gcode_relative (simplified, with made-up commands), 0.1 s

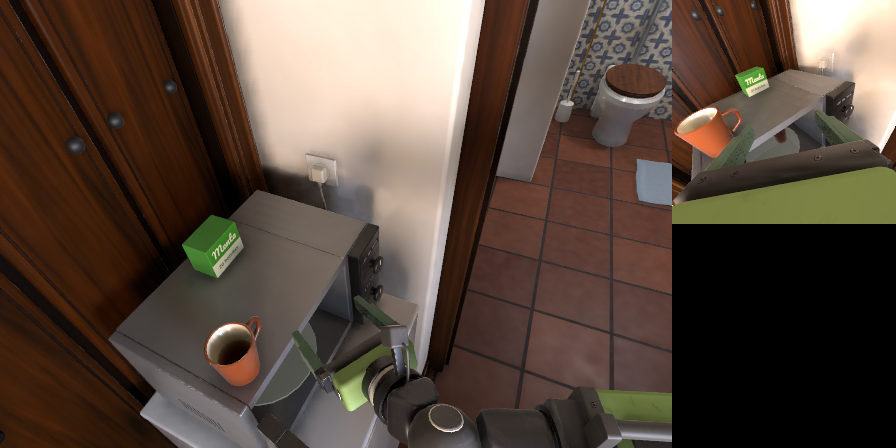R 501 533 315, 91 20 -35, 22 -98 0, 102. Camera 166 594 853, 70 -18 -69, -33 -94 -8

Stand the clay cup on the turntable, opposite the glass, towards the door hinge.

G91 G1 X-13.2 Y13.4 Z-1.2 A0.0 B0.1 C-1.5 S102.0
